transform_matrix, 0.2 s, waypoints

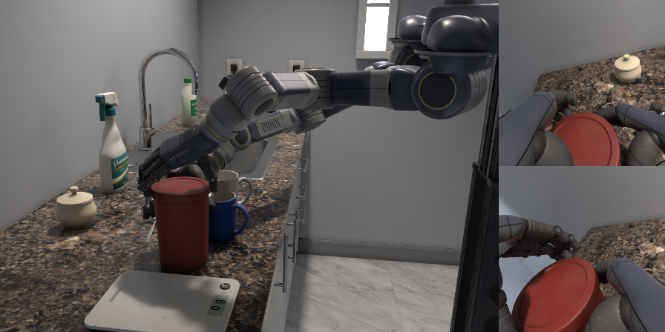R 564 270 110, -23 85 -47, 97 26 0, 96, tips 18 -12 123, 21 100 125, 4 99 125, -13 115 117, -28 113 96. L 563 274 159, 15 -30 -94, -95 -31 -5, 96, tips 0 15 118, 21 -118 117, 3 -107 121, -14 -106 119, -28 -116 94. Camera 296 1113 466, 15 -94 -30, -99 -16 0
right matrix: -0.120 0.966 -0.230 0.564 0.459 0.259 0.850 0.270 0.881 -0.004 -0.474 0.110; gripper: 0.096; thumb: 0.018 -0.012 0.123; index: 0.021 0.100 0.125; middle: 0.004 0.099 0.125; ring: -0.013 0.115 0.117; little: -0.028 0.113 0.096
left matrix: 0.281 -0.948 0.153 0.563 -0.900 -0.315 -0.300 0.274 0.332 -0.053 -0.942 0.159; gripper: 0.096; thumb: 0.000 0.015 0.118; index: 0.021 -0.118 0.117; middle: 0.003 -0.107 0.121; ring: -0.014 -0.106 0.119; little: -0.028 -0.116 0.094

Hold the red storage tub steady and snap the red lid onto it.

right matrix: -0.119 0.966 -0.231 0.564 0.459 0.260 0.850 0.271 0.881 -0.004 -0.474 0.110; gripper: 0.082; thumb: 0.017 -0.008 0.124; index: 0.020 0.098 0.126; middle: 0.003 0.096 0.125; little: -0.029 0.112 0.096
left matrix: 0.280 -0.947 0.154 0.563 -0.900 -0.315 -0.300 0.274 0.333 -0.055 -0.941 0.159; thumb: 0.000 0.014 0.118; index: 0.021 -0.118 0.116; middle: 0.003 -0.103 0.122; ring: -0.014 -0.107 0.119; little: -0.028 -0.117 0.093
